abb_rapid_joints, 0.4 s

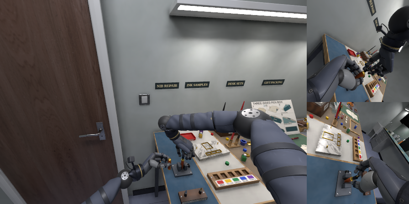R joints 105 28 -120 84 99 -106 168, 531 -254 116, 0 0 -100, -47 -88 0, 20, tips 16 29 125, 24 64 125, 6 64 125, -10 40 66, -21 39 60. L joints 39 16 -61 84 113 -17 17, 519 -163 106, -29 -96 -5, -96 29 0, 12, tips 15 -32 124, 21 -58 125, 4 -59 125, -12 -57 121, -27 -55 109. Torso joints 722. Base. Camera 141 -17 593, 92 -17 -36, -18 -98 0
T_ROB_R: MoveAbsJ [105.3,27.9,-119.7,84.1,98.6,-106.2,167.9], vmax, fine, tool0;
T_ROB_R: g_MoveTo 20.1;
T_ROB_R: Set_thumb [15.5,28.9,124.5];
T_ROB_R: Set_index [24.1,64.1,125.1];
T_ROB_R: Set_middle [6.1,63.9,125.0];
T_ROB_R: Set_ring [-9.9,40.3,65.7];
T_ROB_R: Set_little [-21.4,39.3,59.5];
T_ROB_L: MoveAbsJ [39.3,15.7,-60.6,84.3,112.7,-16.6,16.6], vmax, fine, tool0;
T_ROB_L: g_MoveTo 11.7;
T_ROB_L: Set_thumb [15.0,-31.9,124.0];
T_ROB_L: Set_index [20.8,-58.3,125.2];
T_ROB_L: Set_middle [4.1,-58.9,125.1];
T_ROB_L: Set_ring [-11.8,-57.3,121.3];
T_ROB_L: Set_little [-27.1,-55.3,109.5];
Set_torso [722.3];
Set_base [0.0,0.0,0.0];

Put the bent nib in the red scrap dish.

T_ROB_R: MoveAbsJ [105.3,27.9,-119.7,84.3,98.3,-106.1,167.4], vmax, fine, tool0;
T_ROB_R: g_MoveTo 9.7;
T_ROB_R: Set_thumb [14.6,34.9,124.5];
T_ROB_R: Set_index [24.1,60.1,125.1];
T_ROB_R: Set_middle [6.1,59.9,124.9];
T_ROB_R: Set_ring [-10.1,40.2,65.2];
T_ROB_R: Set_little [-21.4,39.6,59.6];
T_ROB_L: g_MoveTo 0.0;
T_ROB_L: Set_thumb [15.6,-43.1,120.5];
T_ROB_L: Set_index [20.0,-50.2,122.6];
T_ROB_L: Set_middle [4.3,-56.1,123.9];
T_ROB_L: Set_ring [-11.7,-56.7,121.1];
T_ROB_L: Set_little [-27.0,-55.3,109.5];
